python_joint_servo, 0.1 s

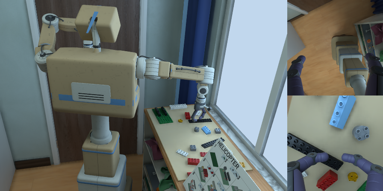R joints 60 75 -86 77 -63 -2 -45, 292 -575 913, 0 0 -100, -72 70 0, 25, tips 0 -21 130, 0 20 131. L joints 120 19 -105 102 -80 27 -98, 374 166 1182, 0 0 -100, 0 -100 0, 126, tips 0 75 146, 0 -74 147. Torso joints 648. Base. Camera -1206 -382 1857, 88 10 -46, 13 -99 3
right.servo_j([1.043, 1.303, -1.505, 1.336, -1.102, -0.029, -0.778])
right.gripper.move(0.025)
right.move_thumb(0.000, -0.021, 0.130)
right.move_index(0.000, 0.020, 0.131)
left.servo_j([2.102, 0.338, -1.824, 1.785, -1.396, 0.470, -1.716])
left.gripper.move(0.126)
left.move_thumb(0.000, 0.075, 0.146)
left.move_index(0.000, -0.074, 0.147)
torso.move(0.648)
base.move(0.000, 0.000, 0.000)

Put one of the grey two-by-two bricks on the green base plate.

right.servo_j([0.992, 1.349, -1.490, 1.173, -1.070, 0.068, -0.695])
right.move_index(0.000, 0.020, 0.130)
left.servo_j([2.102, 0.338, -1.825, 1.784, -1.396, 0.470, -1.718])
